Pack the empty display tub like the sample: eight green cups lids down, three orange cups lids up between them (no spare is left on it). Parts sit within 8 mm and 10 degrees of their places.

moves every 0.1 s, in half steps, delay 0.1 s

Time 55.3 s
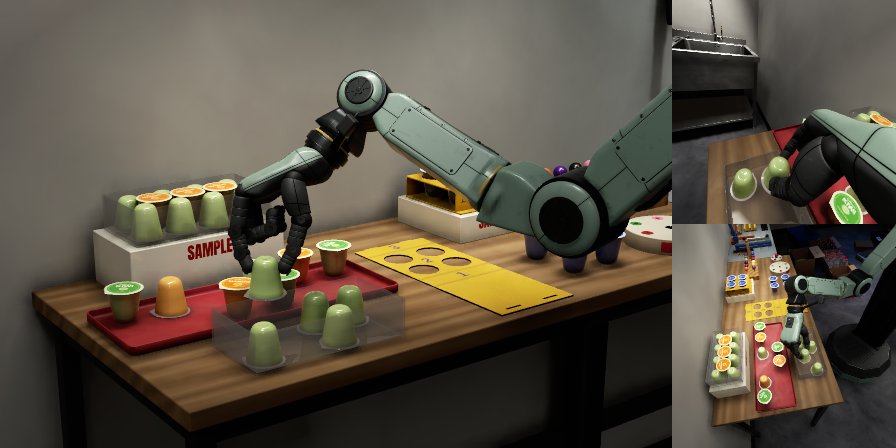C516 R478617608495591459401499512018t520530648i520579650m508554576r486550568e574593581

R550506469497484498500
R532504481497492498500
R516502491
hold
hold
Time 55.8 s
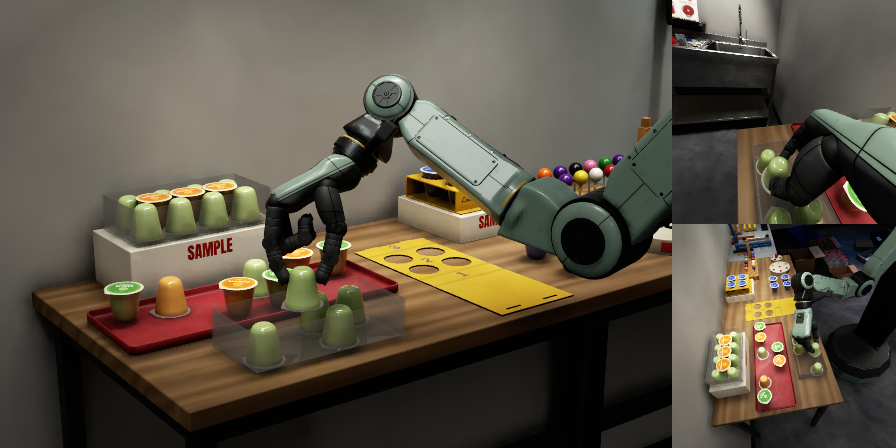C516 R488618602499591458400500502018t520530648i520579650m508554575r486552567e581598578

hold
R498512499497500501500
R496526499
R497540501497500501500
R498548499
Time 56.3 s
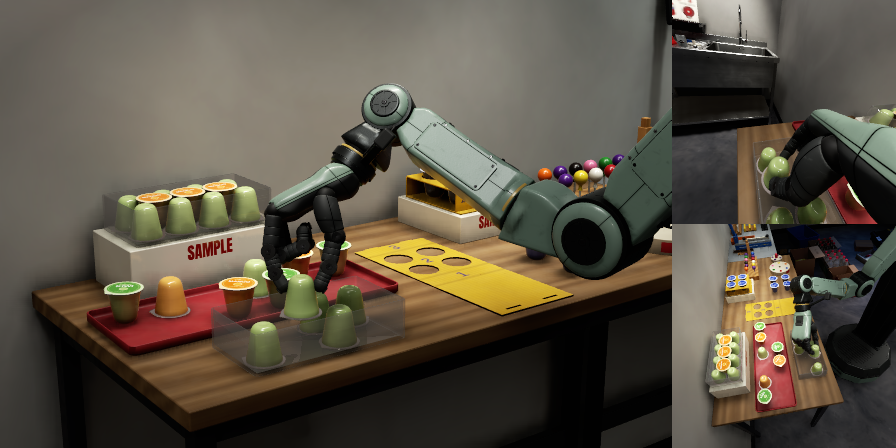C516 R487622602499590457400500502018t520530648i520579650m508554575r486552567e581598578

R501548498
R502540497t501507499i501493499
R502528497500500500500t500502500i500498500
R502518497t500499500i500500499
R501510498i500500499
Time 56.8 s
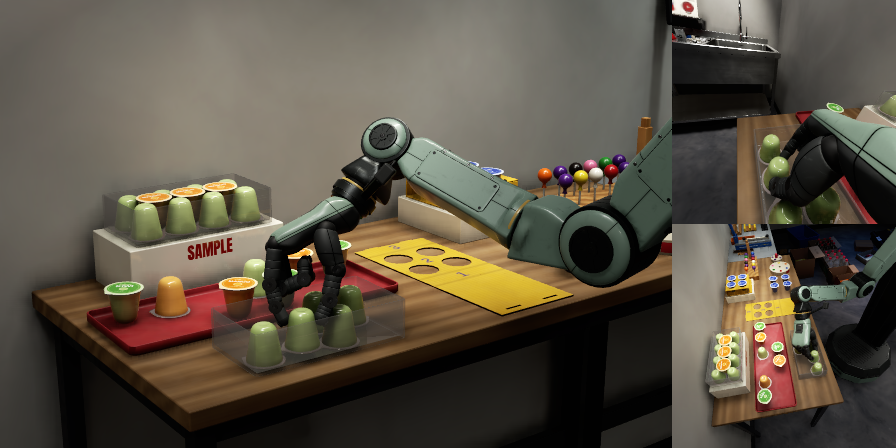C516 R488633601499590456400500502019t520529649i520580650m508554575r486552567e583600576

R500504500t500499500i500501500
hold
R500500500t500498500i499502500
Ri500502500
hold
R500498500i499502500m500499506r500498505
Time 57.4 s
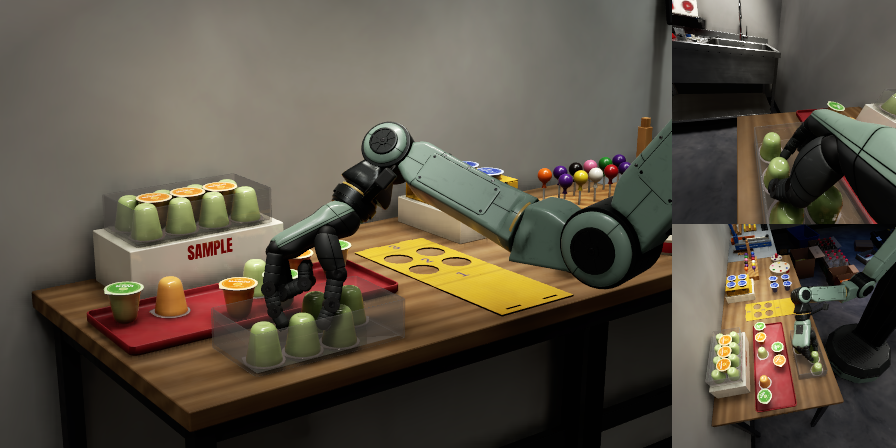C516 R488634601499590456400500502023t519526649i520583650m508554575r486552567e583601576

R501492503t500501500m500498509r500497508
R500484507i500502500m500498509r500497508
R502470518496508502500m500500507r500499506
R503462534492516504500t500499500i500502500m500501505r500499504
R505470557484530509500t500495500i500505500m500500503r500500503
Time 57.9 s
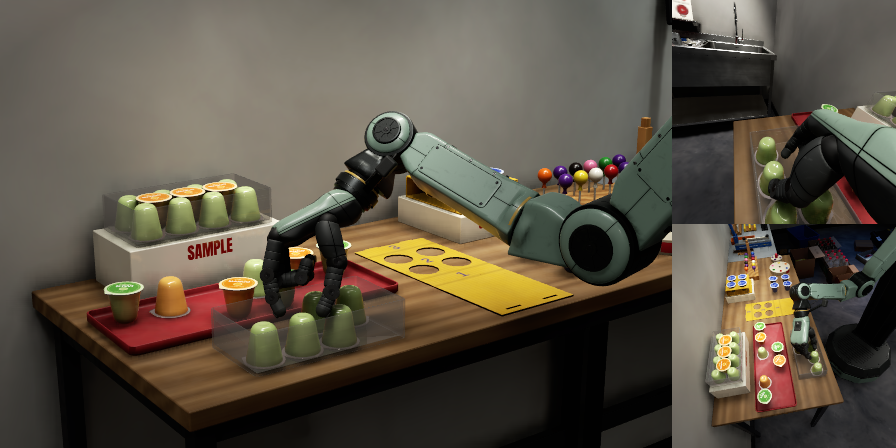C516 R488629604496589454400499506023t519527649i520585650m508552586r486549577e583600577

R507484575479542512500t500494500i500506500m500500503
R509496582477548513500r500500501
R509500582477548513500
R509500579478548511500
R507502578478550511500
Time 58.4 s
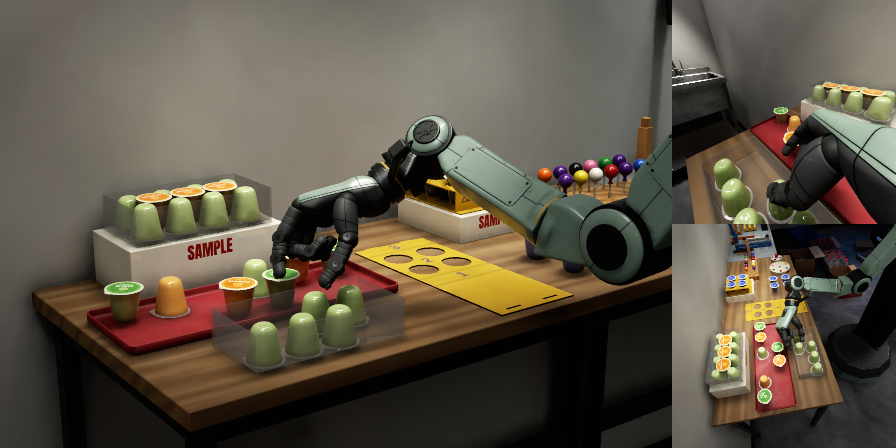C516 R488625624466576445411494546031t519521649i520592650m508552590r486548579e591602581

R507502578479550512500
R508506576479548512500
R508514569480544511500
R505522557484536509500
R502528533491522506500
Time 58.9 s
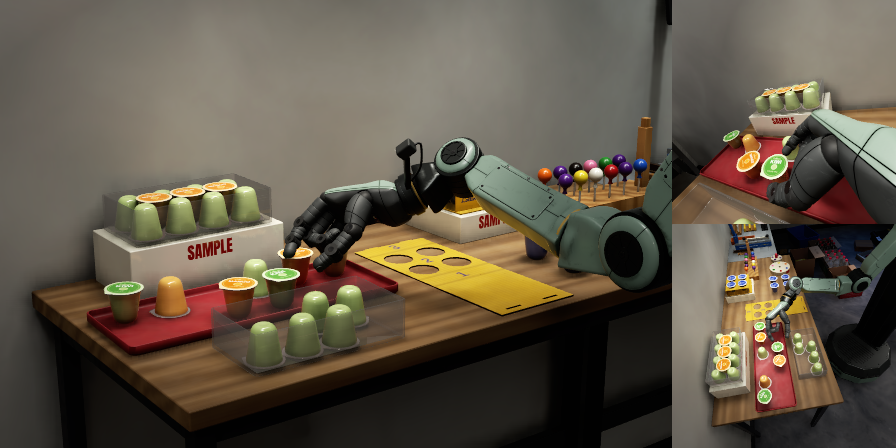C516 R489626645436560452440499580032t519521649i520592650m508552590r486548579e597604581

R500528510498510503500
R500520500
R499508497500502500500
hold
R500500500
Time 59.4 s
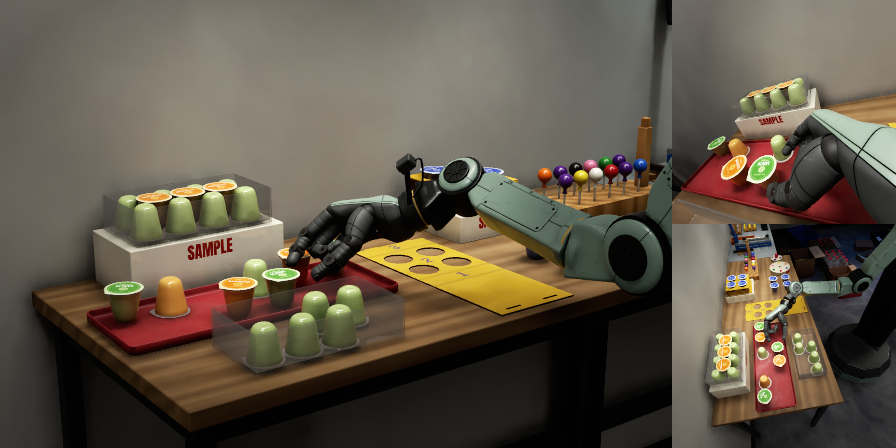C516 R489631648431557456446500584032t519521649i520592650m508552590r486548579e598605580

R498500499
R490508493
R479516485
R471522482
R471524482t500503500i499498500
R477520484t500506500i499495500
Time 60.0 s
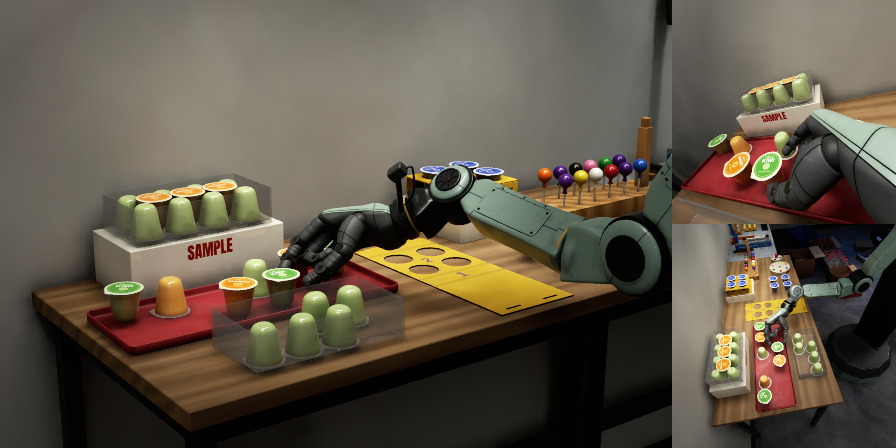C516 R485634646431557456446500584032t519521649i520592650m508552590r486548579e596605579

R485514490i500495500
R490508493t500504500i501494500
R495504497t500504500i501494500
Ri500494500
R500500500t500500499i500498500
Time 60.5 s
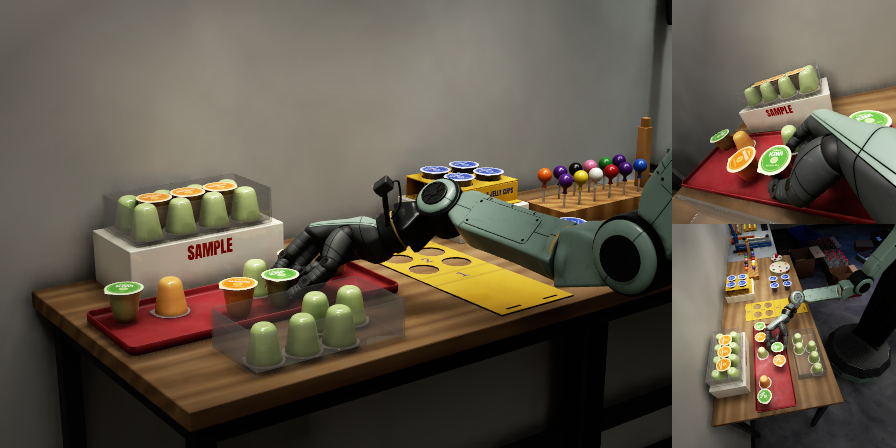C516 R481638643431557456446500584022t519527649i520585650m508552590r486548579e594604578

Rt500504499i500495499m500500498r500500499
Rt501508499i501491498m500499496r500500496
R500498500t501509499
R500490500t501510498i501491498m500500496r500500496
R500474500501500498500t501510498i502490498m500500496r500500497
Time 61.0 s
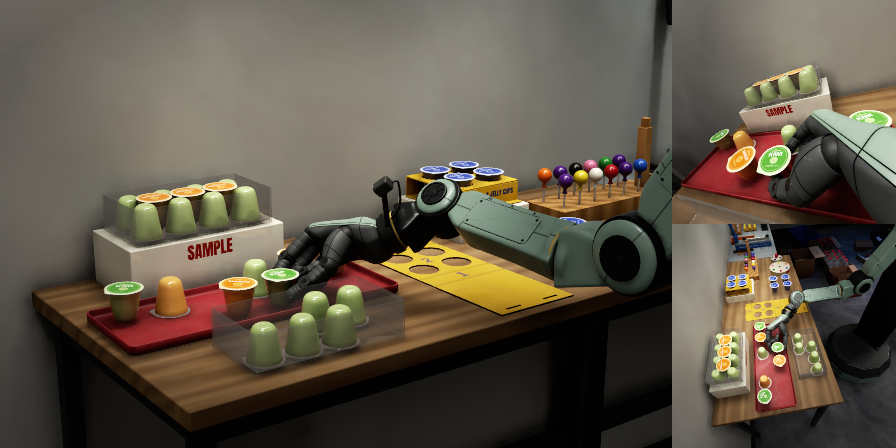C516 R481638643431557456446500584020t519528649i520583650m508552586r486548576e594604578

R501446498507498493500t501510498m500500496r500500497
R505424496515494486500m500500496r500501497
R529424493525490474500m500500496r500501497
R555438487532488464500t501510498m500500496r500501497
R575458483536488459500
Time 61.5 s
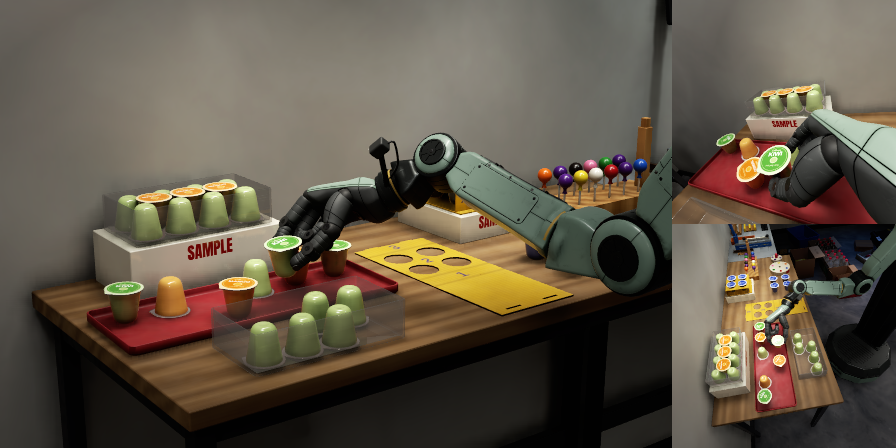C516 R484623642440570461443497582019t520529648i520583650m508552580r486549571e594604578

R583476482538486458500m500501498r500501497
R586490481537484457500
R587498480537486457500
R585502479537486457500i501489498m500502498r500501499
R584506477537484457500
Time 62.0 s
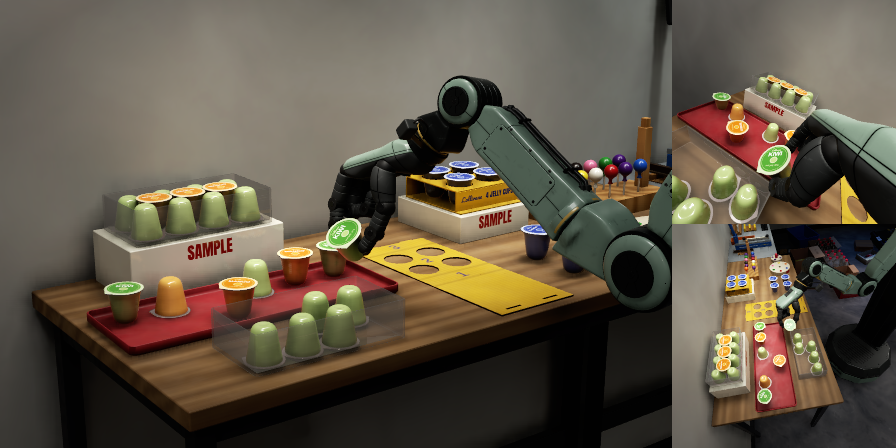C516 R508618639476596487432493573020t520529648i520583650m508553577r486551568e597608572

R580524480537484457500
R567544483536486459500
R541562487531488463500
R516570491526490469500
R503560495516494480500
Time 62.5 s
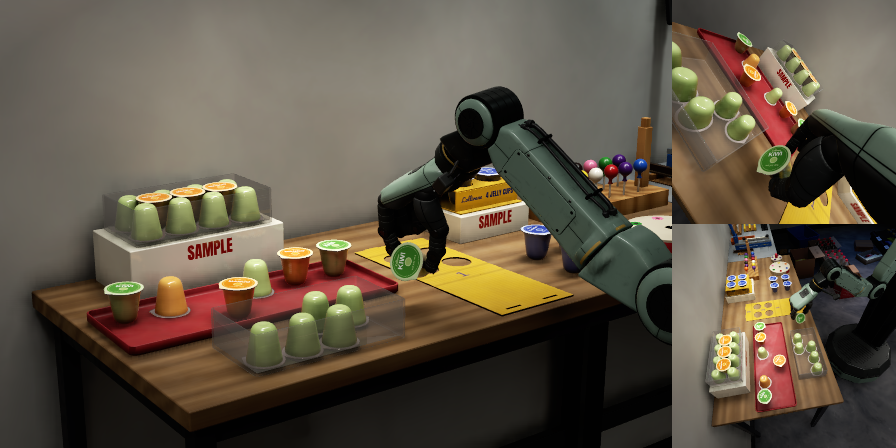C516 R529627635512597520422497562021t520529648i520583650m508555575r486551567e604614559

R499544497507498490500
R500530500
R501520498
R501512498
R500508500t501508499i501492499
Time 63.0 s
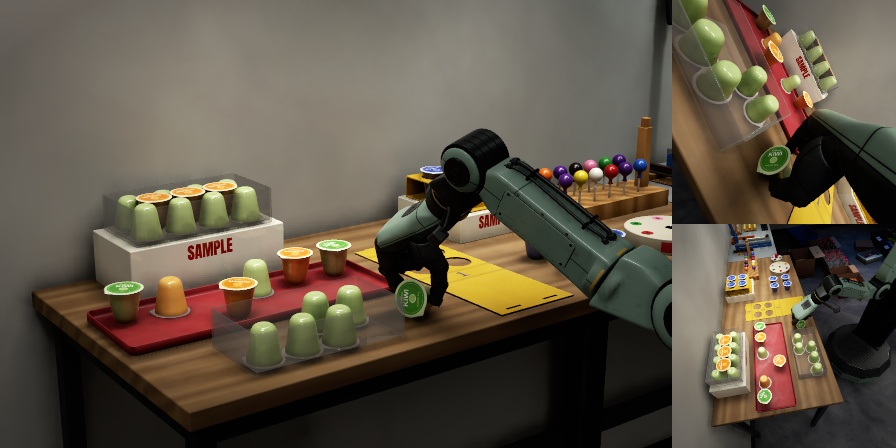C516 R530638635521594528420500560021t520529648i520583650m508555575r486551567e607615555

R500506500t500503500i500497500
Rt500499500i500501500
hold
R500504500501500498500t500499500
Rt500499500i500501500
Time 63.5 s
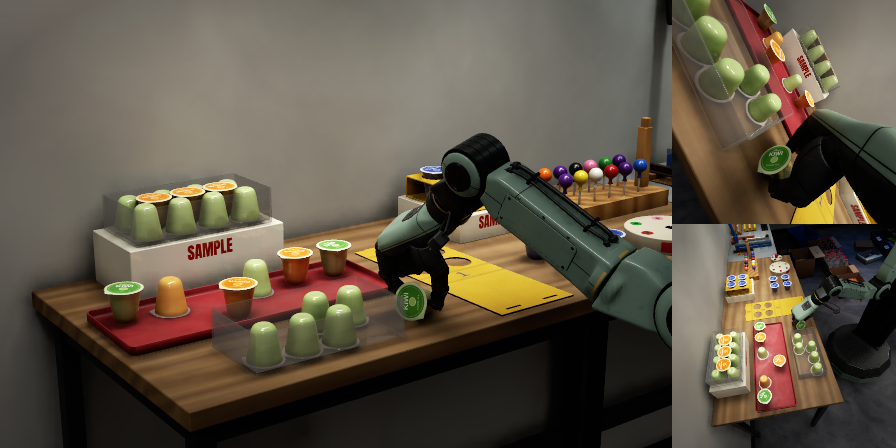C516 R530639635521594528420500560023t519527649i520585650m508555575r486551567e607615555

Rt501497500i500503500
Rt501494500i500507500m500499504r500499504
Rt500495500i500505499m500499507r500499506
Rm500500507r500499507
R500498500499500502500m500500507r500499507
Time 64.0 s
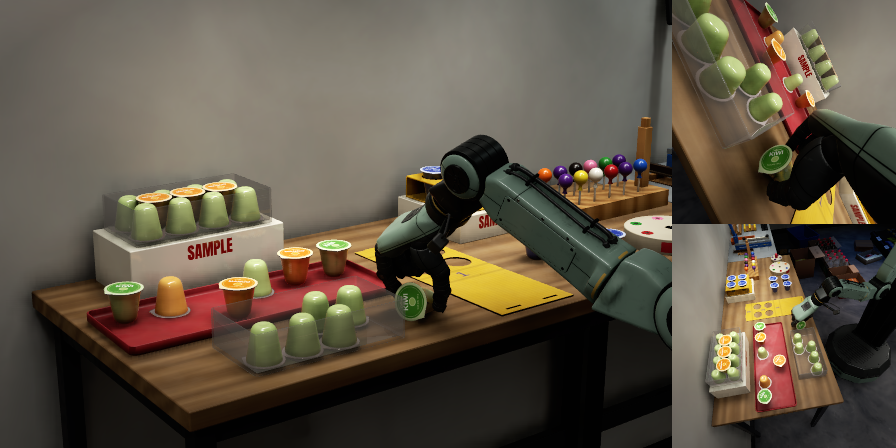C516 R530640635521594528420500560030t520522649i520590650m508553579r486550571e607615555

R501498503492500509500m499500506r500499506
R504498505480500515500m499499506r500499504
R508498510470502523500r500499503
R511500512462502530500
R514502515460502533500
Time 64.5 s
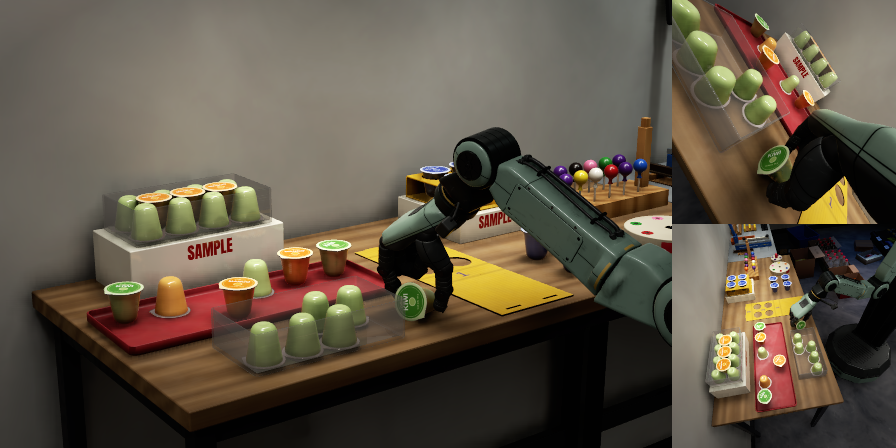C516 R530639636511598515420500560031t519521649i520591649m508553589r486549579e608615558

R516502516458502532500
R514502515458502532500
R513502516460502533500
R511504515461502532500
R510506514460502530500
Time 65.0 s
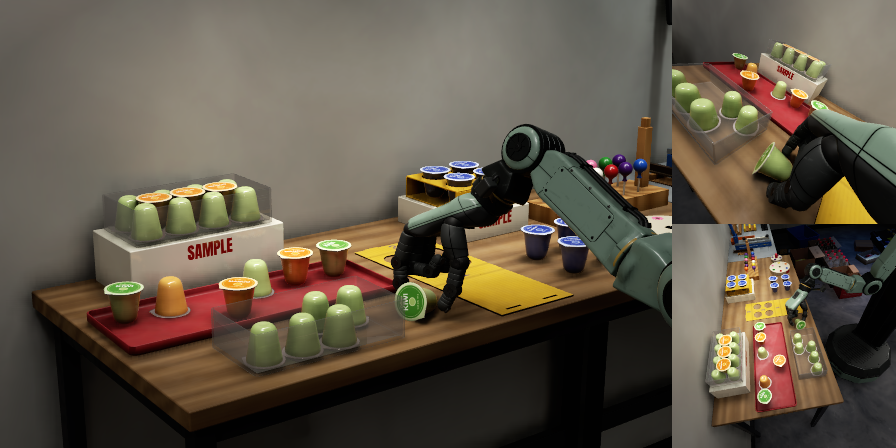C516 R532640638480595476421499562031t519521649i520591649m507553589r486548580e612614566

R509506511458502532500
R507506507461502532500t500502500
R505506506465502529500t500505500i500496500
R504506505469502524500
R503504502479502517500t500504500
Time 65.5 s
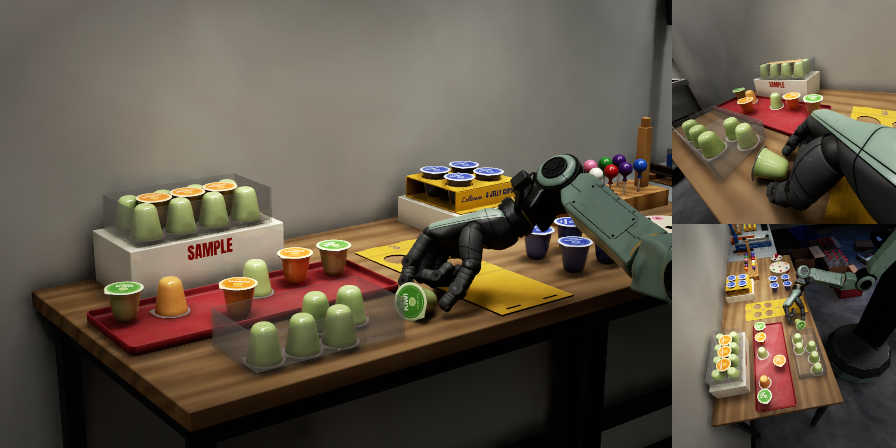C516 R533640639454569445422499563029t520523649i520590649m507553589r486548580e615611574

R502502501488502511500t500504500i500497500
R500502500494500505500i500497500
Rt500503500
Rt500504500i500497500
Ri500497500
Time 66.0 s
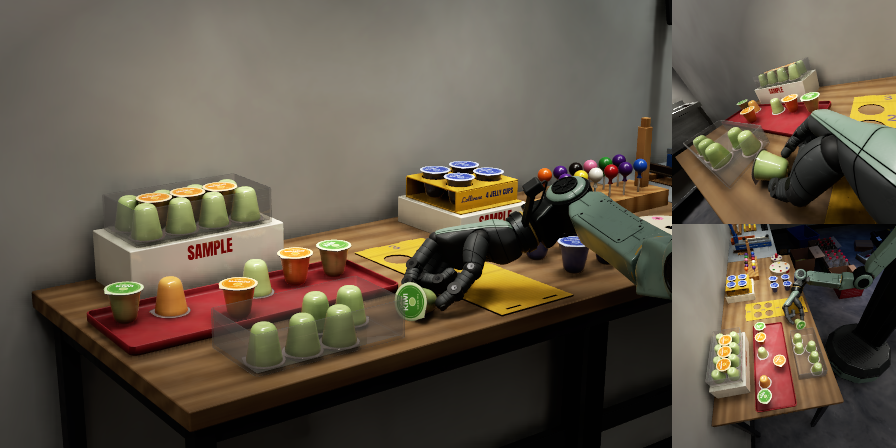C516 R534640640448558437423499564021t520529649i520586650m507553589r486548580e615610577

Rt500504500
Rt500504500i500497500
Rt500501500i499500500
Rt500503499i500496499m500500499r500500498
Rt500507498i500492498m501500496r500500496
hold
R500498500t501508498i501492499m500500496r500500496
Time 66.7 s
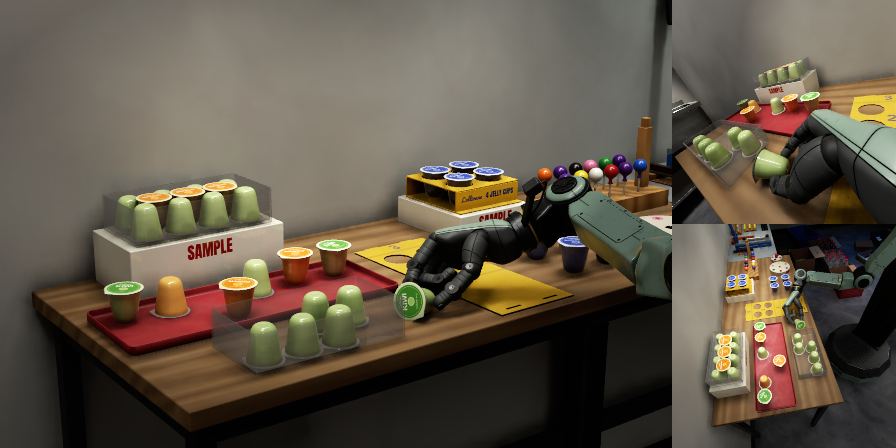C516 R534640640448558437423499564016t520533648i520583649m508553588r487548578e615611577

R500490500m500500496r500500497
R500476500i501492499m500500496r500500497
R499452497508498498500t500508498i501491498m500500496r500501497
R498428496519494494500m500500496r500501497
R485424490534488489500r500501497
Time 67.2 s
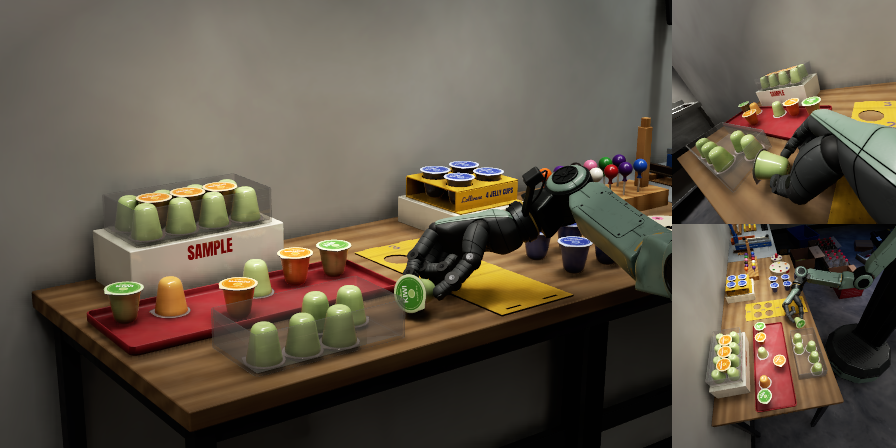C516 R533635640448560439423498563015t520534648i520583650m508553581r487549573e615611576

R471432482545484487500t501509498m500500497r500501497
R459448474548482487500
R451460469549484485500m500501498r500501498
R446470463549484485500
R442476460548482487500
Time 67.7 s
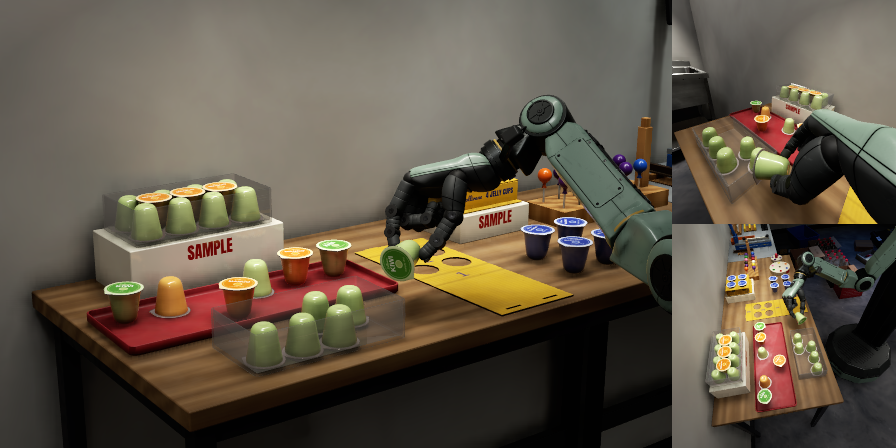C516 R526619635465586464414485549015t519534648i520582650m508553577r486550569e610610575

R442482460548482487500
R441486462550484488500
R442490460550484488500
R443492459551484486500
R442494460551484486500
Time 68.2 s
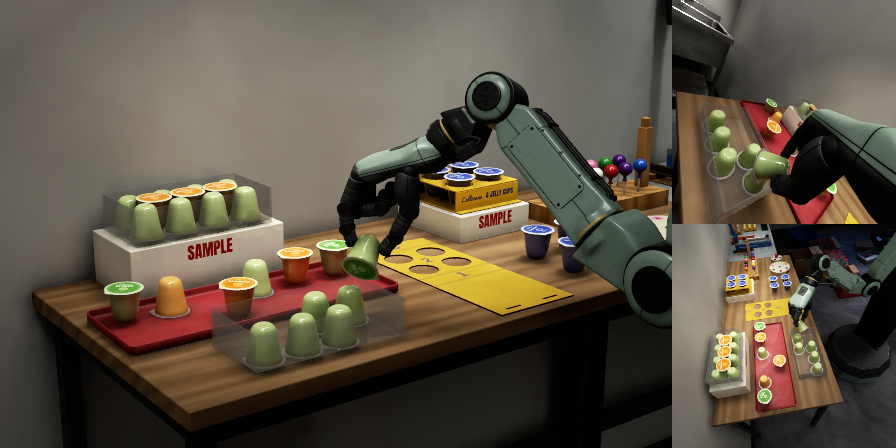C516 R510615626480598504405480525015t519534648i520582649m508554576r486551568e601611567

R442496460550484488500
R442498460549484485500
R442498460549484485500
R442498460550484488500
R445502460550484488500
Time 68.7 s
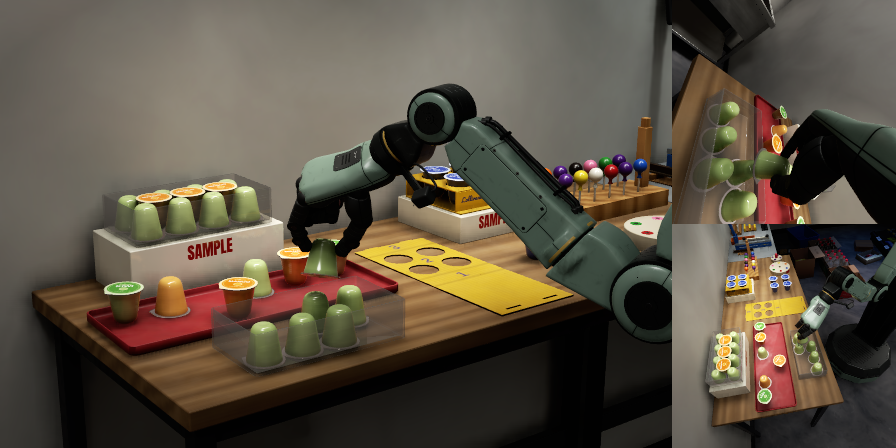C516 R494614617490587548401488501015t519534648i520582649m508554576r486551568e594611557

R444510461542484488500
R448518466533488491500
R469526481521494495500
R492528494508496498500
R503518499502498501500
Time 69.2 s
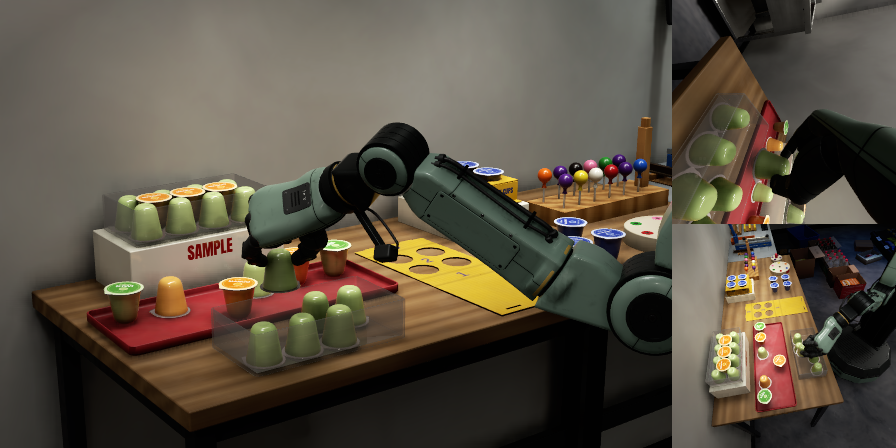C516 R481617609491566575401500487015t519534648i520582649m508554576r486551568e590611550

hold
hold
R500500500500500500500
R500502500
R503512499501498503500
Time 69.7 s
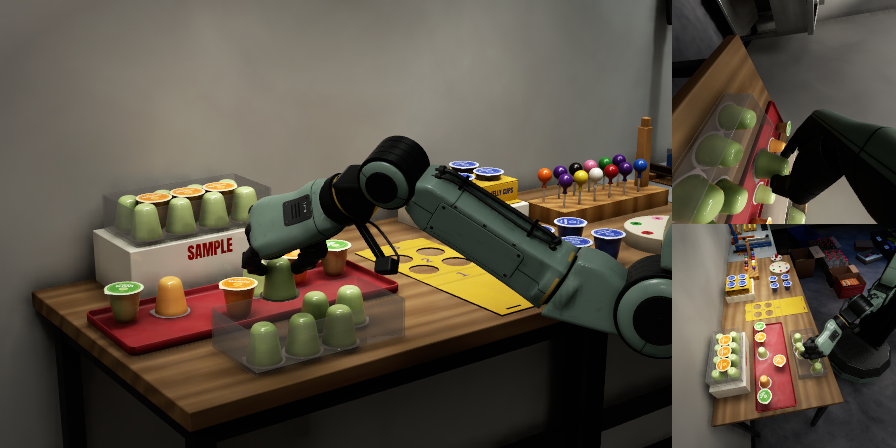C516 R481619609490565575401500486015t519534648i520582649m508554576r486551568e592612549

R506524499502496504500
R504538501502496504500
R502548501
R501548503
R498540503t501507499i501493499r500501500
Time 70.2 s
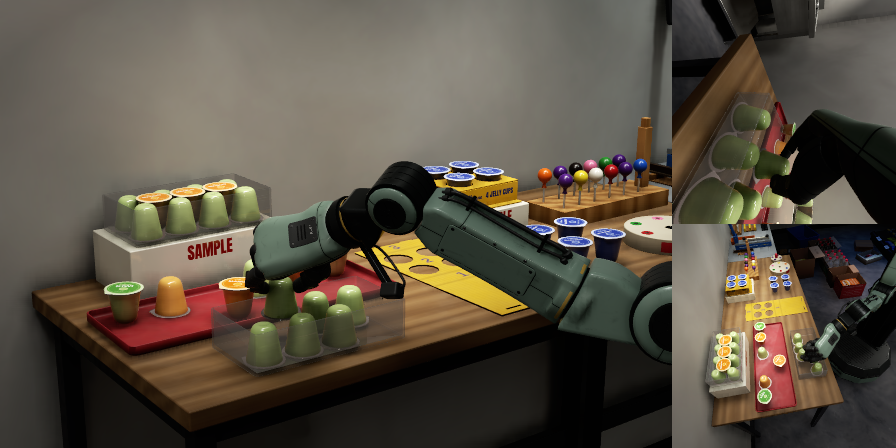C516 R481627609486564576401498484015t519534648i520582649m508554576r486551568e597614548

R499530502t500502500i500498500
R499520502t500499500i500501500r500499500
R500510500r500499500
R500504500t500499500i500501500
Rt500499500i500501500
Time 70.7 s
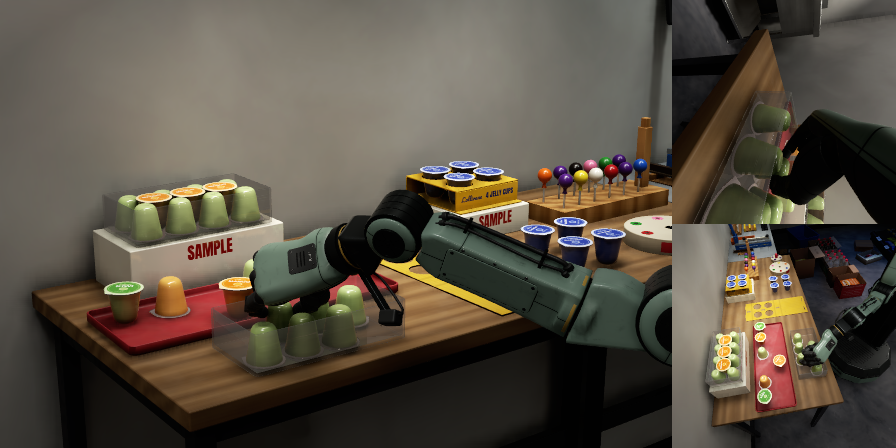C516 R481634610486564576401498484018t519532648i520584650m508554576r486551568e598614548

hold
hold
R501494498
R501482496499500502500
R501464496494508505500
R499450502486516510500t500497500i500501500m500499506r500499505
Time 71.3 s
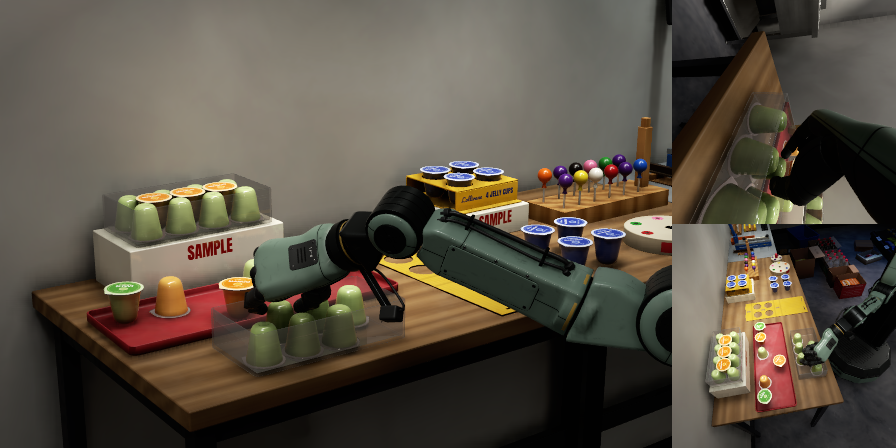C516 R481632609486564575401496485019t519531648i520585650m508554576r486550568e598614548

R492456522475526515500t500493500i500504500m500498509r500498507
R488468543469534517500m500498509r500498509
R485482553466538518500m500500507r500499507
R486488556466538521500m500501505
R489490555466538521500
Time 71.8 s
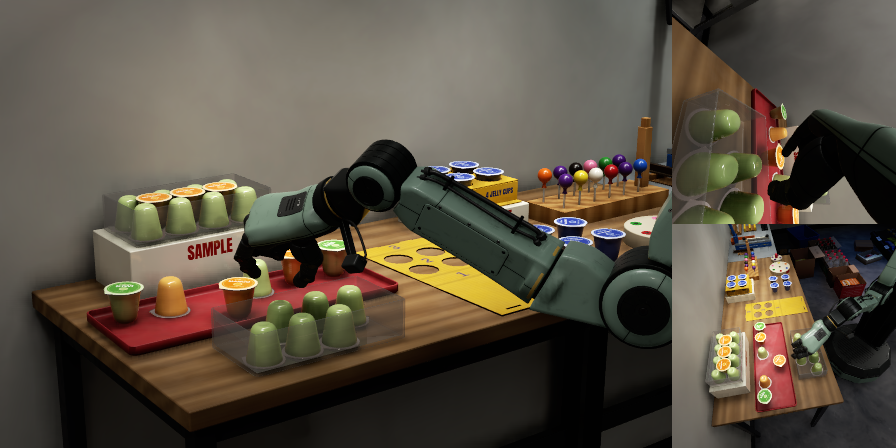C516 R479624618495581558403481517027t519524648i520589650m508552587r487548578e589610553

R490492556466538521500r500500501
R489494555466536521500
R489498555468536519500
R490496556468538519500
R490496556466538521500
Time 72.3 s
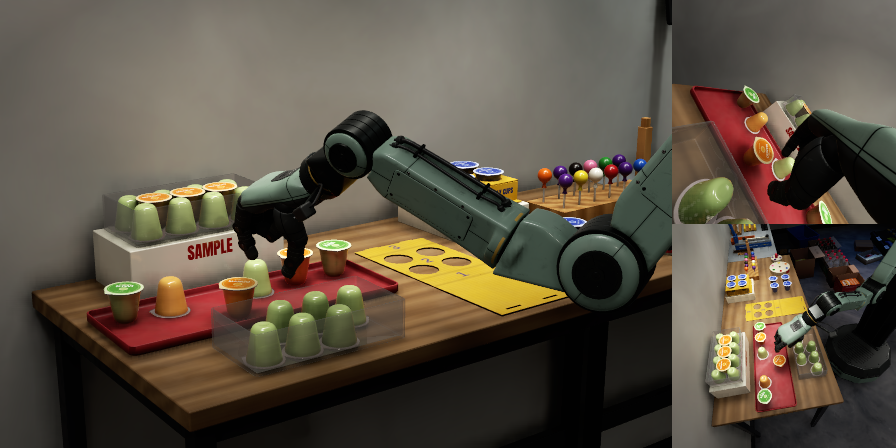C516 R476623632494595530421477557028t519524648i520589650m508553589r487548579e579603563

R490496556466538521500
R492498558466538521500
R492498558466536521500
R491498555469536520500
R491498555471534517500
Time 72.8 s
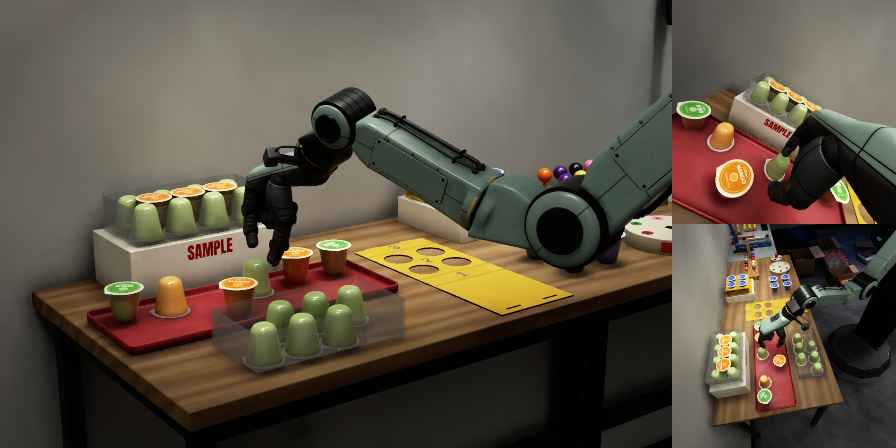C516 R473623647481598502452489587028t519524648i520589650m508553589r487548579e572594575

R493500553475528515500
R494498544486518510500
R496498531495508504500
R497498515499502502500
hold
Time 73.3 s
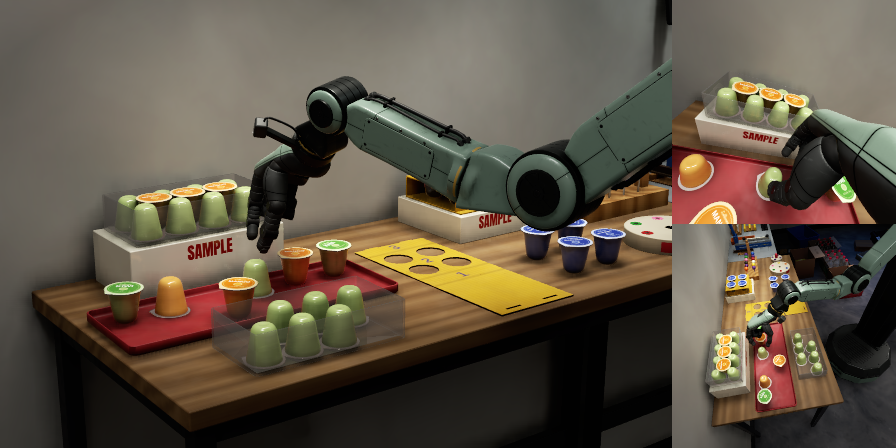C516 R470622658471595490469500595028t519524648i520589650m508553589r487548579e568585584

R500502500
hold
R500502500
R498514499
R497530498
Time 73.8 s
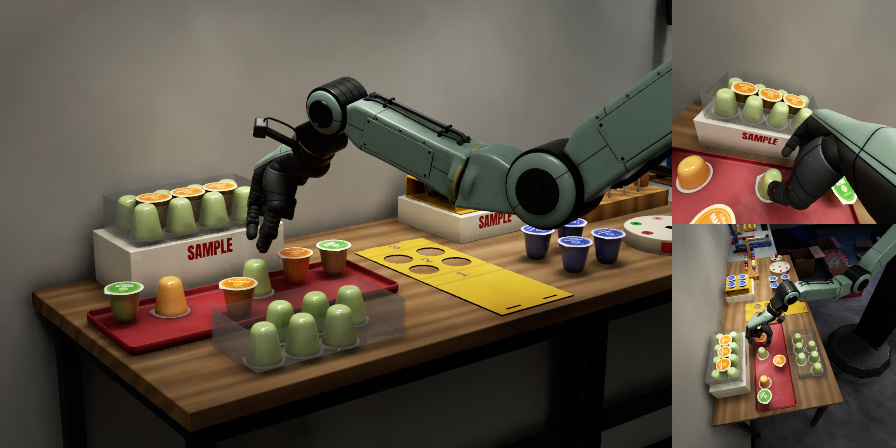C516 R470623658471595491469500595028t519524648i520589650m508553589r487548579e567585585

R495540497
R495542497t500501500i499499500
R497534498t500505500i500496500
R498522499
R500512500t500504500i500496500
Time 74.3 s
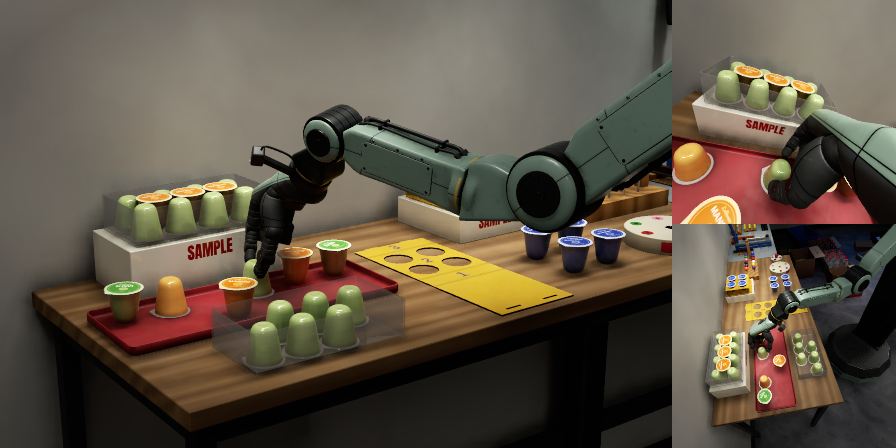C516 R469633658471595490469500595024t519527648i520587650m508553589r487548579e568585584

R500506500t500503500i500496500
Rt500503500i500496500
Rt500503500i500496500
R500500500t501500500i500499500
Rt501504499i501496499m500500499r500500499
Rt501506499i501493499m500500496r500500496
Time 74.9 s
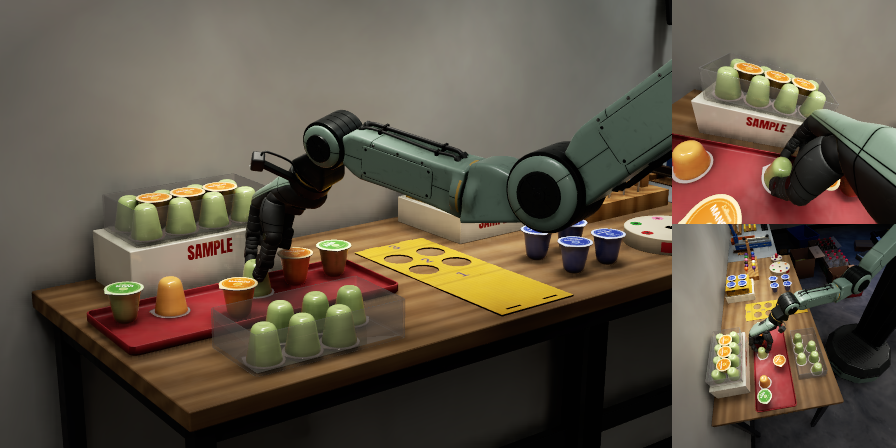C516 R469634658471595491469500595019t519530649i520583650m508553589r487548579e568585584

hold
R500498500t500507499i501493499m500500496r500500496
R500490500t500508498i501492498m500500496r500500497
R501476498t500509498m500500496r500500497
R508456491501504498500m500500496r500501497
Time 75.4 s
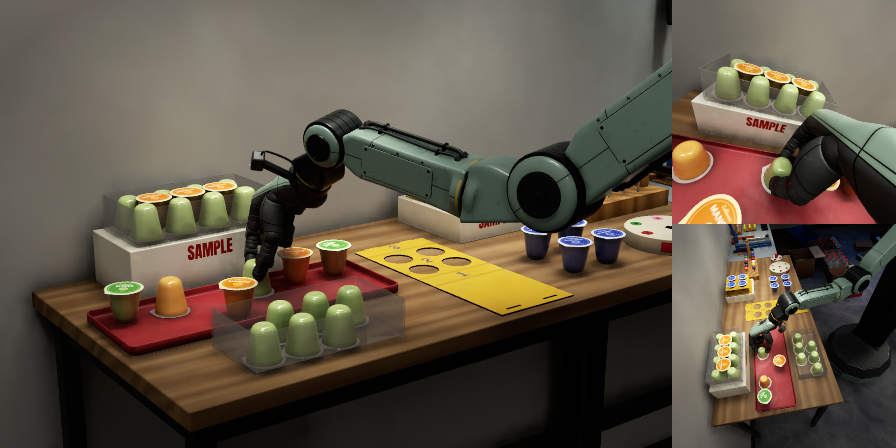C516 R469634658471595491469500595017t520531649i520581650m508553584r487548574e568585584

R519442479501510496500m500500496r500501497
R537448460499516494500t501510498i501491498r500501497
R552464441498520492500t501511498i501490498m500500497r500501497
R563474429501522488500m500501497
R568476426501526488500r500501498
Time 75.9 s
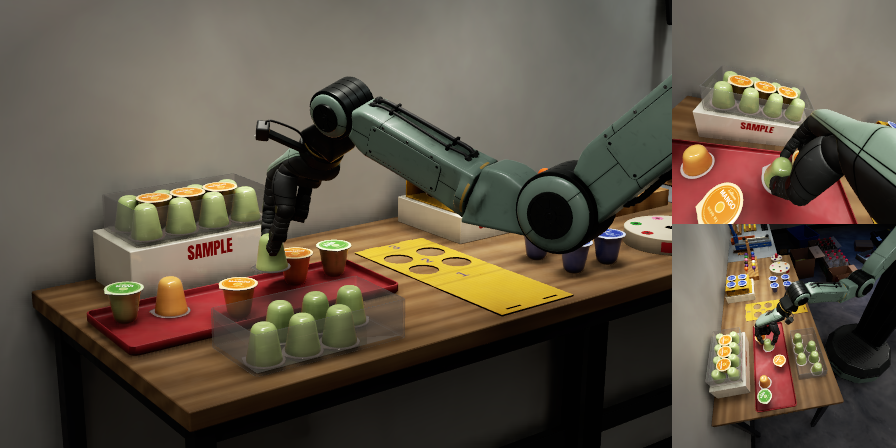C516 R477621650473596494481501598016t519531648i520581650m508553578r487550570e570592577

R572478423499528487500t501510498r500502499
R573478422499526484500
R572478421499526484500
R571478422499526487500
R565488431498524489500
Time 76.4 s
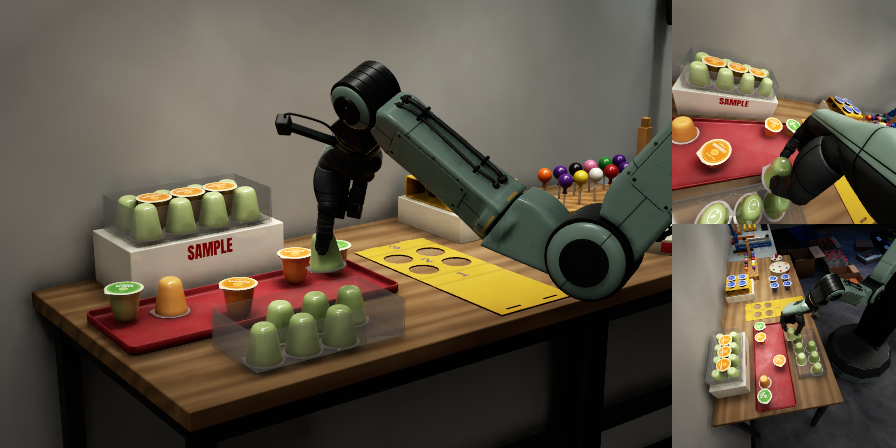C516 R497615629483599501506500600017t519532648i520581650m508554576r486552568e576601564

R555500441498518489500
R535516463498510492500
R515526486
R502522497498502496500
R500508500
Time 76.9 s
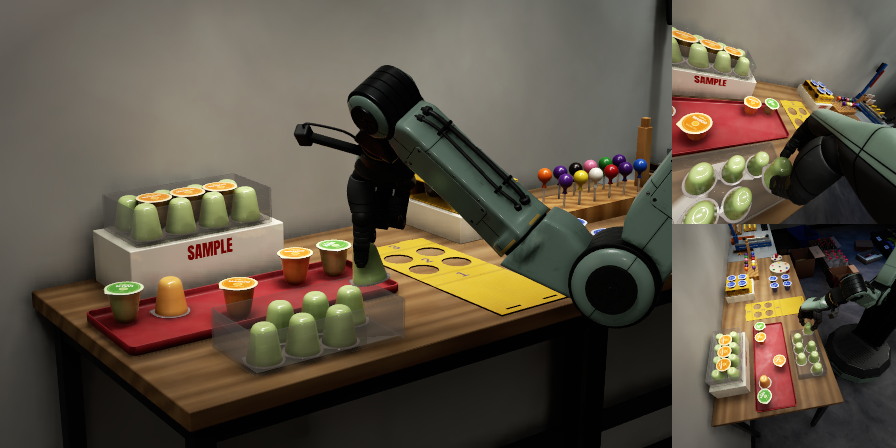C516 R510616616489599503520500598017t519532648i520581650m508554576r486552568e581606557

hold
hold
R500510500
R500524500497500501500
R500540500
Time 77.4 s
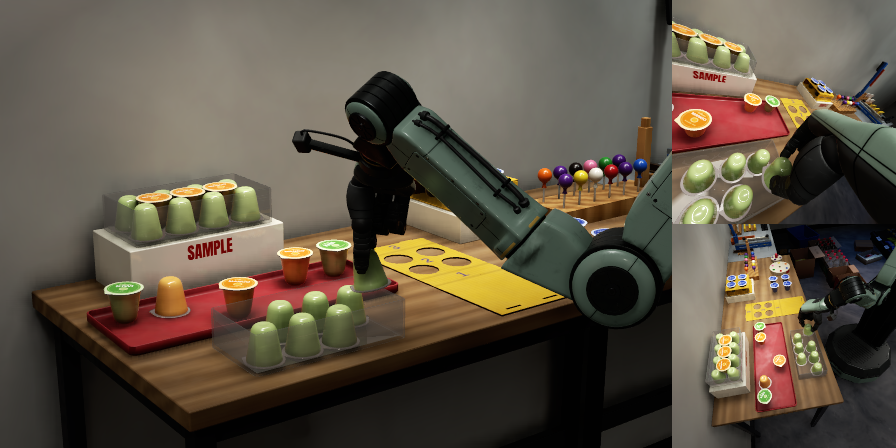C516 R510618616490599502520500598017t519532648i520581650m508554576r486552568e581606557

R503550499
R506548499
R506538499t501507499i501492499
R506528499t500502500i500497500
R504518498t500499500i500501500
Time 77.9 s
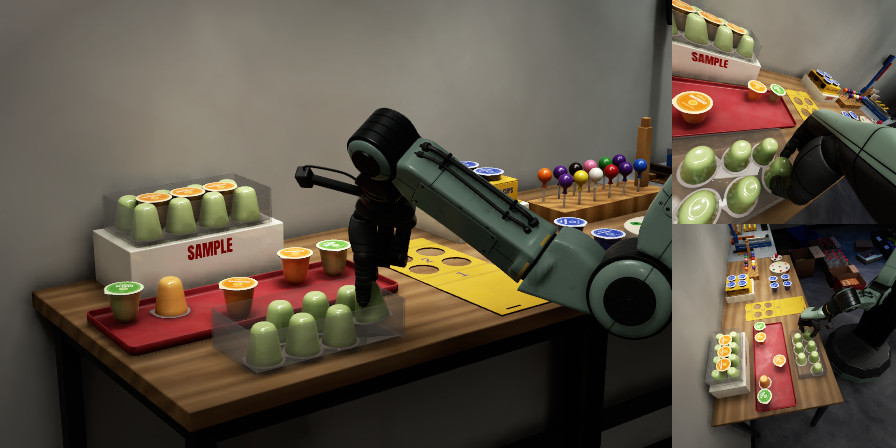C516 R510630616490600501520501598017t519532649i520581650m508554576r486552568e586609555

R503510499
R501506498
Rt500499500i500501500
R500500500498500499500t500497500i500503500m500499504r500498504
Rm500500507r500497507
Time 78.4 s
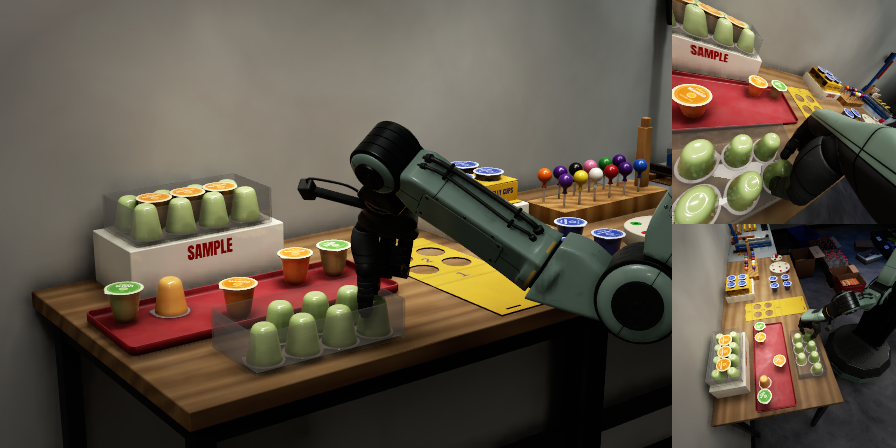C516 R511633616490599501520501598019t519531649i520583650m508554576r486552568e588609554

Rm500500507r500497508
Rt500499500m499500507r500499506
R500492500i499501500m500500503
R502484501m500500502
R503470509499500504500m500500502r500500501
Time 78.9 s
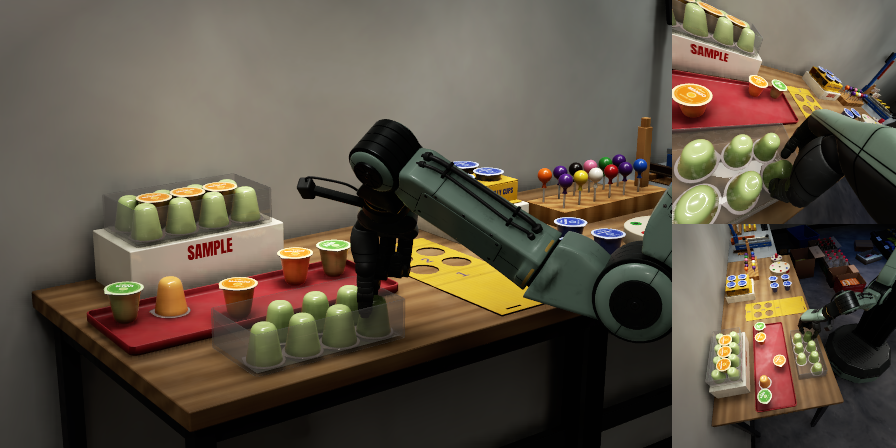C516 R511632616490600500520502598022t519528649i520585650m508553585r487549577e587609555

R503460524500498510500t500498500i500501500r500500502
R505468557501492520500t500494500i500504500m500500503
R504484585500486532500t500493500i500505500
R507496599503484538500m500500502
R506500601503484541500
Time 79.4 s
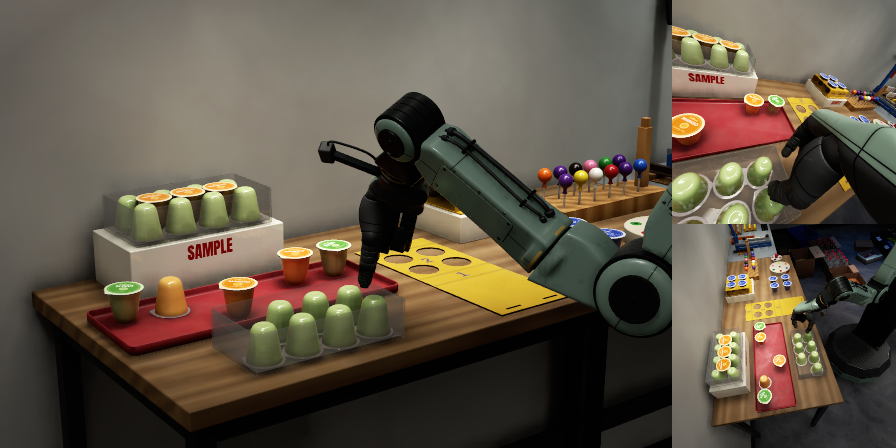C516 R511625627476597499514505599029t519523649i520589650m508553588r487549579e591609560

R505502603502484543500i500501500
R505504603502484543500
R505506603504484544500
R505506603504484544500
R505506595502486540500
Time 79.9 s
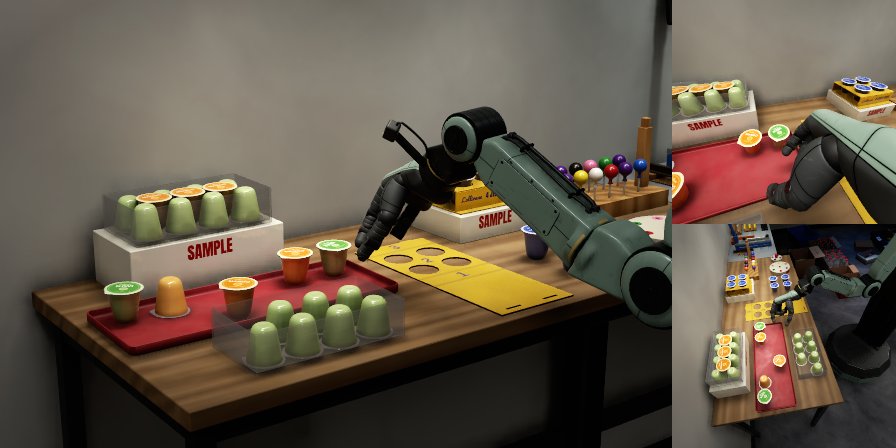C516 R510624655441581493495505600032t519521649i520591650m508553589r487549579e601611569

R503506587502488536500
R504512576503490531500
R503520563501494523500
R502528540501498513500
R501530516501500506500
